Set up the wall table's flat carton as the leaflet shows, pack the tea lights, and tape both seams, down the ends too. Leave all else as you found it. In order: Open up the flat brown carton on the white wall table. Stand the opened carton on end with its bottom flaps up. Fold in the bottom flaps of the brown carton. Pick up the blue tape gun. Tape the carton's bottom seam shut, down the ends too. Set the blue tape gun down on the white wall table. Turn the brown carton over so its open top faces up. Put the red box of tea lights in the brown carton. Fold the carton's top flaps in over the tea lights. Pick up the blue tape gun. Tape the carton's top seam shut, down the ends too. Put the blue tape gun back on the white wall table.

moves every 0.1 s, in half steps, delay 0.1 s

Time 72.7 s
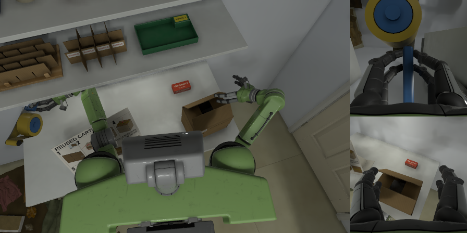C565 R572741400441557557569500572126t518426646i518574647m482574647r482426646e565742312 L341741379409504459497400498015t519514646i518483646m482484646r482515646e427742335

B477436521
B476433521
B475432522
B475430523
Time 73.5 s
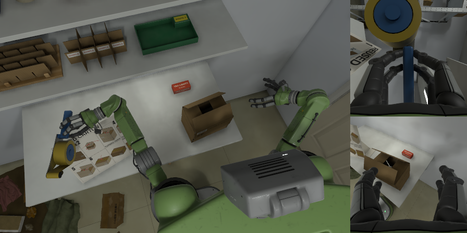C565 R613741395434557549560500580126t518426646i518574647m482574647r482426646e616742307 L386740345415504448497400498015t519514646i518483646m482484646r482515646e476742312

B476432523
B477434521
B477437520
B479441519
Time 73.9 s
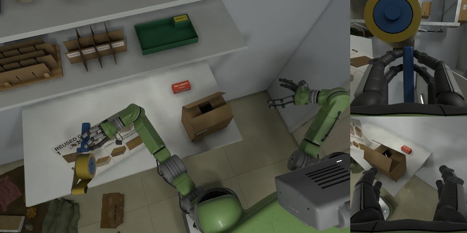C565 R633741394431557545554500584126t518426646i518574647m482574647r482426646e642742306 L410740329418503443497400498015t519514646i518483646m482484646r482515646e502742303

B480445518
B482449517
B483455515
B486460513
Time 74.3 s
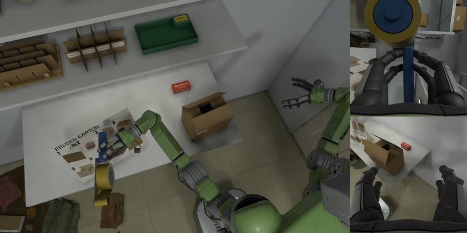C565 R650741394429557541550500587126t518426646i518574647m482574647r482426646e663742307 L430740319421503439498400498015t519514646i518483646m482484646r482515646e524742296

B487466511
B490472509
B491478507
B494484505
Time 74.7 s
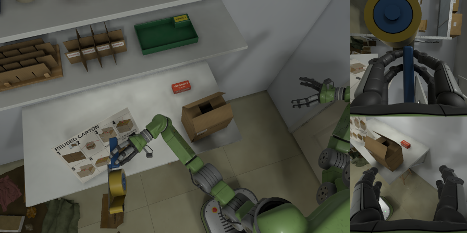C565 R660741395428557539547500588126t518426646i518574647m482574647r482426646e677742308 L443740313423503436498400497015t519514646i518483646m482484646r482515646e538742293

B496490503
hold
hold
hold
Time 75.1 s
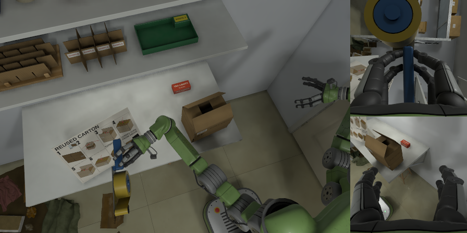C565 R662741395427557538547500588126t518426646i518574647m482574647r482426646e681742309 L446740311423503436498400497015t519514646i518483646m482484646r482515646e543742292

R499500496 L499500496
R503508497e501510502 L503506497e499510502
R505522496e501524502 L505518496e499522502
R506536498e501538502 L506532498e499536502
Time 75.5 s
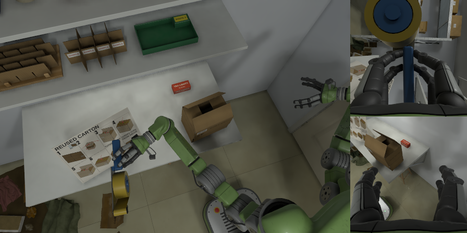C565 R661742395427557538547500588126t518426646i518574647m482574647r482426646e681742308 L445742311423504436498400497015t519514646i518483646m482484646r482515646e543743292

R504548499e500546500 L504544499e499542502
R502556499e500550500 L502552499e499546502
R499552498e500550500 L501550498e499546502
R499546496e500548500 L501544498e499546502
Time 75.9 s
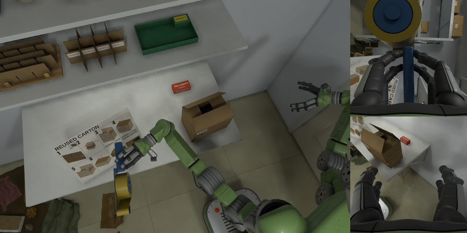C565 R662752395427557538547500588126t518426646i518574647m482574647r482426646e681751308 L445752311423503436498400497015t519514646i518483646m482484646r482515646e543751292

R501544496e501546502 L501544496e499546502
R503544497e501546502 L503542497e499546502
R504542499e501546504 L503540497i501537477e499546502
R504544499e501546504 L504542499e499546502
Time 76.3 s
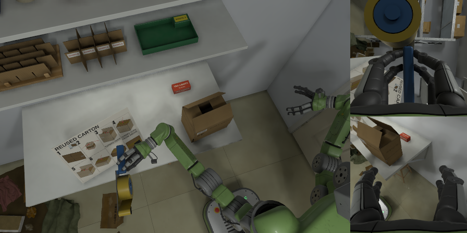C565 R662762395427557538547500588126t518426646i518574647m482574647r482426646e681761308 L445761311423503436498400497015t519514646i518483646m482484646r482515646e543761292

R501546498e501546502 L501542498e499544502
R501546498e500546500 L501542498e499544502
R501544498e501546502 L501542498e499544502
R501540498e501544504 L501538498e499544502
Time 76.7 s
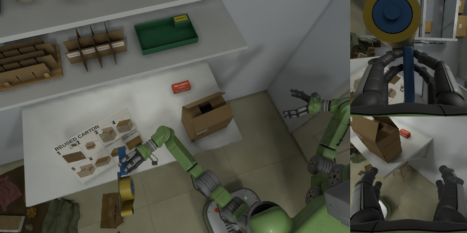C565 R662771395427557538547500588126t518426646i518574647m482574647r482426646e681770308 L445771311423503436498400497015t519514646i518483645m482484645r482516647e543770292

R501532498e502540506 L503530497e499542502
R501518498e502526506 L503516497e499528502
Li501537478m501534482r501466482
hold
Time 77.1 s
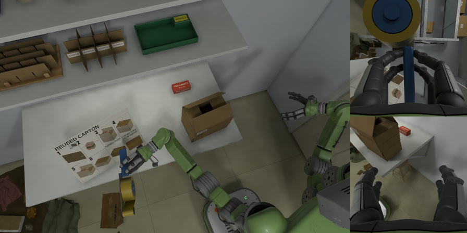C565 R662777395427557538547500588126t518426646i518574647m482574647r482426646e681778309 L445777311423503436498400497015t519514646i518483645m482484645r482516647e543779291

R503500497
hold
L502498499
R482494501500498500500 L512486513501504498500
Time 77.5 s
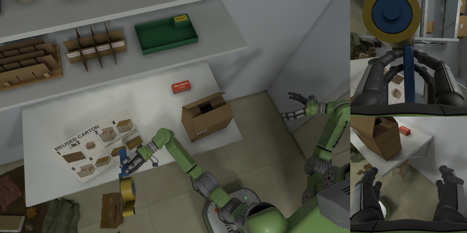C565 R662777395427557538547500588126t518426646i518574647m482574647r482426646e681778309 L445777311423503436498400497015t519514646i518483645m482484646r482516647e543779291

R438482509498494501500 L537460541510512493500
R400470514496490501500 L557436563518518489500
R385464512497490503500 L565426569519522486500
R383464506497492505500 L567424566518526484500
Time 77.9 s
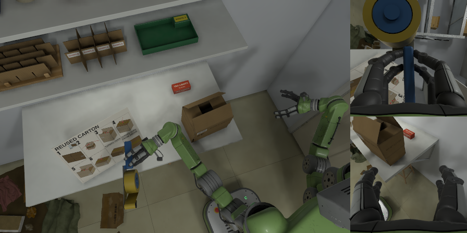C565 R647773397426558534542502591126t518426646i518574647m482574647r482426646e679777311 L453769320418513444492401489015t519514646i518483645m482484645r482516647e546777293

R382464503499494504500 L568422564516528485500
R381466499500496506500 L570424561516530485500
R380466497502496506500 L571424561515532485500
R380468497502498508500 L573424560513536486500t499475487i501537479m501533482r501465481
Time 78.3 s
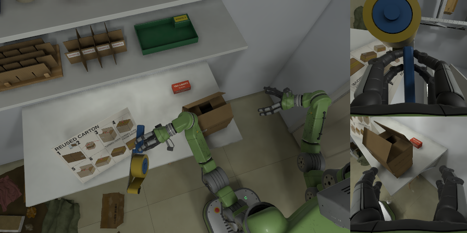C565 R623766398422556530539505592126t518426646i518574647m482574647r482426646e672775315 L466754335411529464478405479015t519514646i518483645m482484645r482516647e553771295

R380468497502500508500 L576424561513538486500
R380470495502500508500e456502519 L578428563513538488500
R382472494502502508500 L582430562512538492500
R379474493503504510500 L585432563513540494500
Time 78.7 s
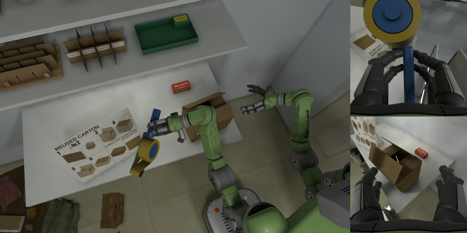C565 R598760397420552530538505593126t518426646i518574647m482574647r482426646e663774318 L481740349408539492463410477015t518514646i518483645m482484645r482516647e559765298

R381472492505504509500 L589432564515540496500
R380476489507506509500 L593440563515538496500
R380476487507508509500 L595446564515536496500
R381482484507510510500 L598450566515536496500
